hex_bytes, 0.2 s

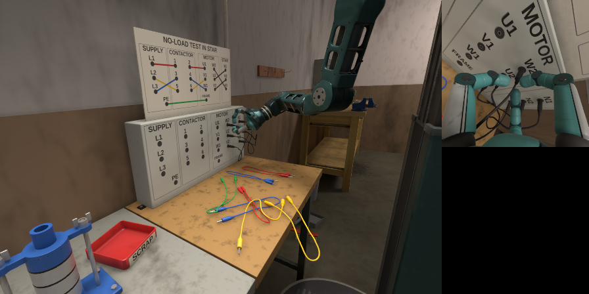R 55 170 959, -76 34 55, 37 -47 80, 19, tips 0 -19 136, 15 9 135, -15 9 136. Base. Camera 381, -1 27 96, 100 4 0

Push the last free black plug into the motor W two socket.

8028027A5800800800D2380081D8038007F48078008008007FA8007FD
